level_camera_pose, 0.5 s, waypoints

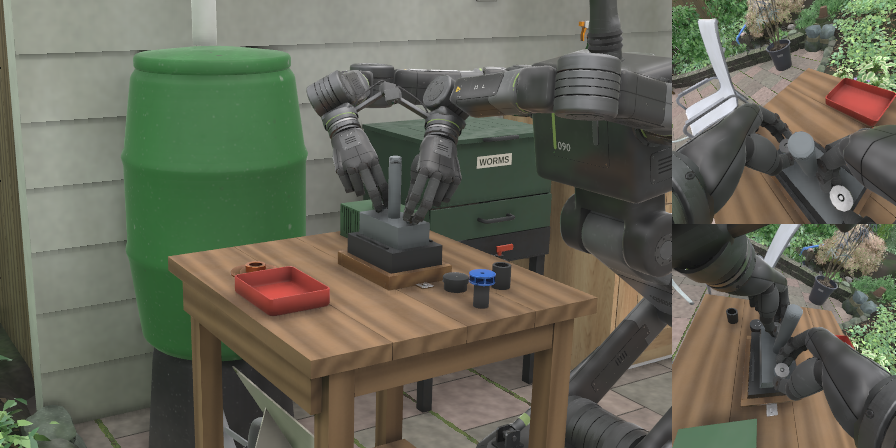R 82 399 1650, 34 94 3, 9 0 -100, 21, tips 14 29 124, 24 63 125, 6 66 126, -10 43 56, -22 42 51. L 131 399 1568, -34 94 -4, -8 1 100, 21, tips 15 -29 124, 23 -64 125, 6 -66 126, -10 -43 56, -22 -42 51. Base. Camera 519, 0 26 97, 100 -1 0
R521600662534594503509500400021t500500500i500500500m500500500r500500500l500500500 L533600642466594496492501600021t500500500i500500500m500500500r500500500l500500500 B500500500

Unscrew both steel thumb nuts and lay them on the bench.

R520600663531594486459500409028t500497500i500504500m500503500r500500501 L533600642469594513540500591027t500502500i500497500m500497500r500500502l501500501
